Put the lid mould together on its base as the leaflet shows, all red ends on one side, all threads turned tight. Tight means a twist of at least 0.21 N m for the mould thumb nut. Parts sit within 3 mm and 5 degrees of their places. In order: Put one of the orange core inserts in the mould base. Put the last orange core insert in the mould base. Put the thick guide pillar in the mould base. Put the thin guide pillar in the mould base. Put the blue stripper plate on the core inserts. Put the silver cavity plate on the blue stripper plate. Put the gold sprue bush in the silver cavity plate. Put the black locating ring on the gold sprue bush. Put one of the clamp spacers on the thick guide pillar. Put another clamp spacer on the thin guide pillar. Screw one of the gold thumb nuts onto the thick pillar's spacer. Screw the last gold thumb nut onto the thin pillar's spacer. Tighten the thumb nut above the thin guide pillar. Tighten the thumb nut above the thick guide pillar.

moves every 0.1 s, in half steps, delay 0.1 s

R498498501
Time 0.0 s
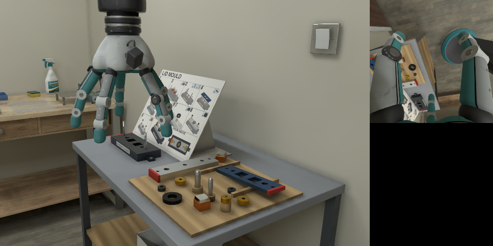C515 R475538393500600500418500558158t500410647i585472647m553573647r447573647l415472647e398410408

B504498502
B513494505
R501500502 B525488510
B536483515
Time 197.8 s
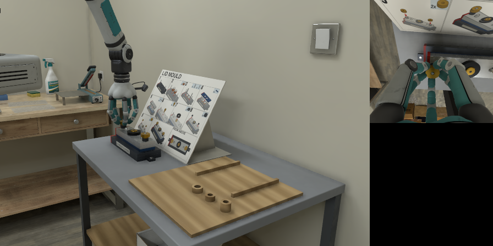C515 R442581559500600500471500404027t500482647i520493647m515519647r487518647l482495646e414438502

R506498495500490500500t500499500i499500500m500499500r500500501l500501500
R506498495500482500500i501500500m501500500r500501500l499500500
R505498496500470500500m501500500
R502500496500440500500t500500499i502499500m501501500r500501499l500500499
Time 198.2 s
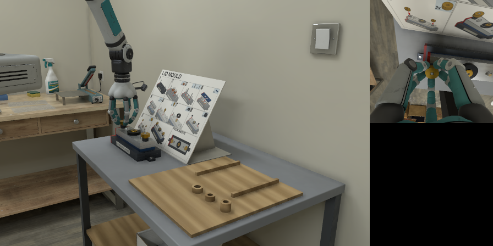C515 R443581559500600500481500402030t500480647i520493647m515520648r486520648l480494647e414438502

R499500496500412500500t500499500i502499500m501502500r500501499l500501499
R499500496500400500500t500494500i505498500m503504500r497504499l496500499
R499498496501396502500t500493500i505499500m502504499r496505499l494500499
R499498496501396502500m501502499r497504500l494500499
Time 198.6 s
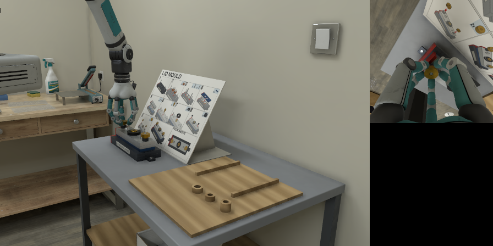C515 R443581559500600500543500410036t500477647i523492647m517522648r485522646l477493647e414438502

R499498496502396499500m499500500r499501501l497499500
R500498497502396499500m499499500r501499501
R500498497500398500500r501498500
R499498496500398500500r502497499l501500500
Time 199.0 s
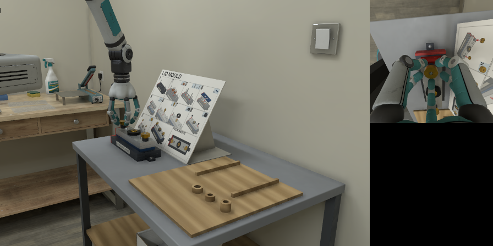C515 R443581559500600500594500466041t500473647i526491647m517523647r483524647l473492646e414438502

R499498496500396500500
R500498497500396500500r501499500
R500498497500398500500
R500498497500398500500
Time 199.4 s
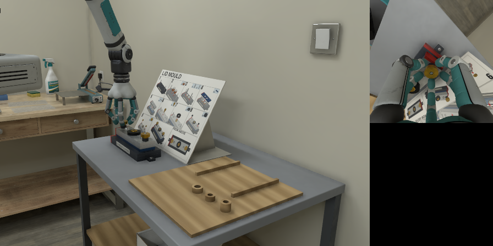C515 R442581558500600500591500542039t500473647i526491647m517523647r484522646l474492646e414438502

R500498497500398500500
R500498497500398500500
R500498497500396500500
R500498497500396500500
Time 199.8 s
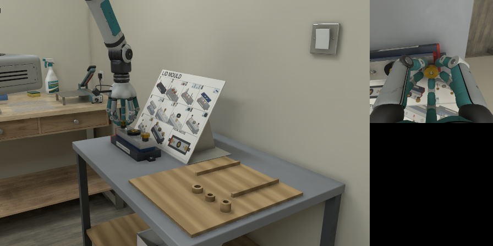C515 R442581558500600500537500593039t500473647i526491647m517523647r484522647l474492646e414438502

R500498497500398500500
R500498497500398500500
R500498497500396500500
R502498499500396500500
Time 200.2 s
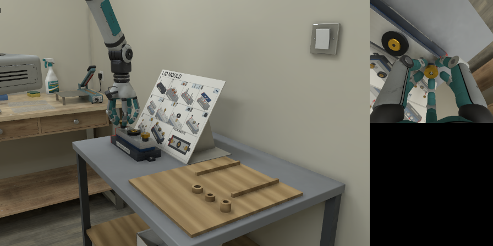C515 R442581558500600500461500592039t500473647i526491647m517523647r484522647l474492646e414438502

R502498499500398500500
R500500497500398500500
R500498497500396500500
R500498497500396500500
